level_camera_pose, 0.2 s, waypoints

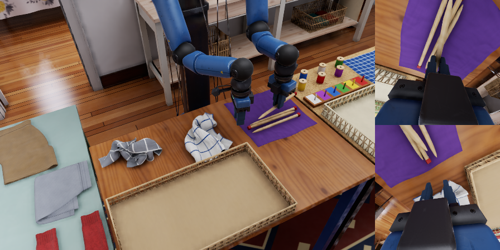R 142 785 826, 1 100 0, 12 0 -99, 30. L 311 797 914, 0 100 0, -62 0 78, 11. Base. Camera 872, -5 70 72, 100 7 0
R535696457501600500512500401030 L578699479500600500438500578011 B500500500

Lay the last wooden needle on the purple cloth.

R536697454501600500518500402030 L576701475500600500448501585008
